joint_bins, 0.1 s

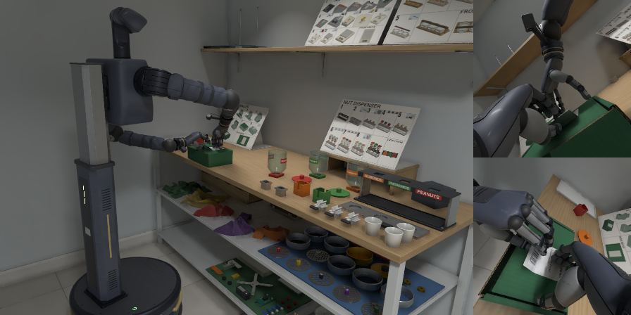R joints 76 23 -98 69 99 -46 -28, 587 -42 876, -8 -9 -99, 36 93 -12, 70, tips 15 4 124, 20 91 125, 4 88 125, -12 90 122, -28 92 108. L joints 16 20 -61 93 -79 -46 100, 547 3 886, 83 -16 -53, -51 17 -85, 17, tips 14 -29 124, 20 -61 125, 4 -61 125, -13 -60 121, -28 -63 110. Torso joints 755. Base. Camera -819 -1461 1354, 72 65 -26, 67 -74 2

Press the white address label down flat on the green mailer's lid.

128 128 128 128 128 128 128 195 128 128 128 129 127 128 128 128 128 128 128 128 128 128 128 128 128 128 128 128 128 128 63 128 128 128 128 128 128 128 128 128 128 128 128 128 127 128 128 128 128 128
